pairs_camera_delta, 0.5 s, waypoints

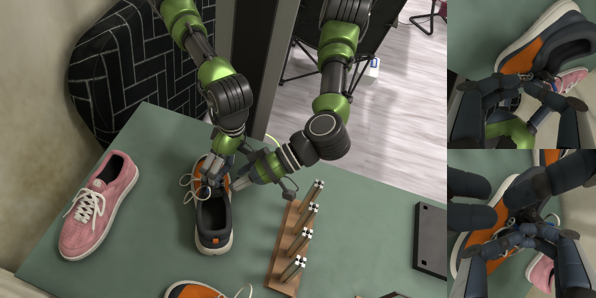R -25 86 759, -32 90 30, -50 11 -86, 0, tips 0 -6 129, 12 6 132, -12 3 130. L 36 72 740, -54 29 79, -66 43 -61, 6, tips 0 12 129, 12 -11 131, -12 -11 131. Base. Camera 790, 4 -56 -83

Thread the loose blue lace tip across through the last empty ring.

R: position x=+2 y=+0 z=+0 rotation rx=+0.2 ry=+1.0 rz=-0.7 grip=+1 thumb thumb_x=+0 thumb_y=+3 thumb_z=-2 index index_x=+0 index_y=-4 index_z=-2 middle middle_x=+0 middle_y=-1 middle_z=-1 | L: position x=+0 y=+2 z=+0 rotation rx=+5.1 ry=-3.0 rz=-3.7 grip=+1 thumb thumb_x=+0 thumb_y=+0 thumb_z=+0 index index_x=+0 index_y=+0 index_z=-1 middle middle_x=+0 middle_y=+0 middle_z=-1 | base forward=+0 left=+0 turn_left=+0.0
